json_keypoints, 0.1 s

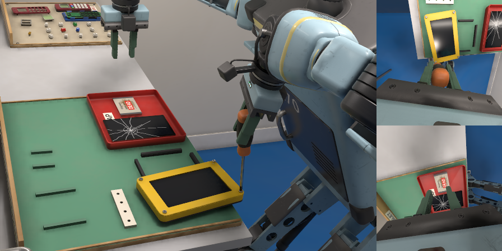R 417 -374 162, -2 -1 -100, -100 -1 2, 34. L 303 85 198, 14 -14 -98, -26 -96 10, 29. Base. Camera 758 813 708, -36 -78 -52, -93 35 13
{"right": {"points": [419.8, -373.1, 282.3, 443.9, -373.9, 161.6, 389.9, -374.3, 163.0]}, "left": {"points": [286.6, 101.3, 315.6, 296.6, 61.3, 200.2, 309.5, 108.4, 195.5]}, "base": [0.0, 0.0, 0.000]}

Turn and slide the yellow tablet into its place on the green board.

{"right": {"points": [419.7, -373.0, 282.2, 443.8, -373.9, 161.6, 389.8, -374.2, 162.9]}, "left": {"points": [289.7, 101.7, 315.7, 302.5, 75.5, 198.9, 307.8, 94.8, 196.9]}, "base": [-0.1, 0.0, 0.000]}
